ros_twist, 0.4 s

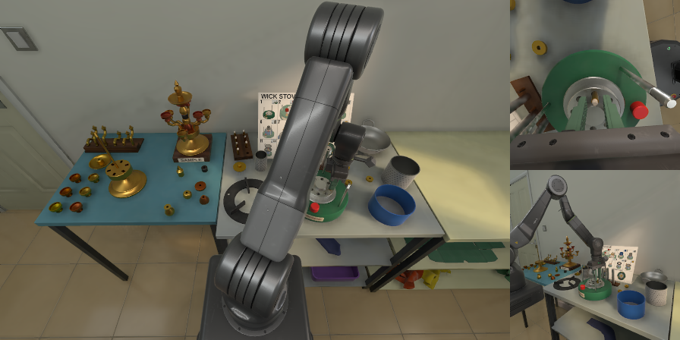R 450 -290 897, 0 0 -100, -97 24 0, 25. Base. Head 0 48. Camera -89 -2 1575, 67 0 -75, 0 -100 0

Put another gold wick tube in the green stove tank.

twist: {linear: {x: 0.094, y: 0.139, z: 0.061}, angular: {x: 0.00, y: 0.00, z: 0.00}}
gripper: {position: 0.025}
cmd_vel: {linear: {x: 0.000, y: 0.000}, angular: {z: 0.000}}
head: {pan: 0.00, tilt: 0.00}
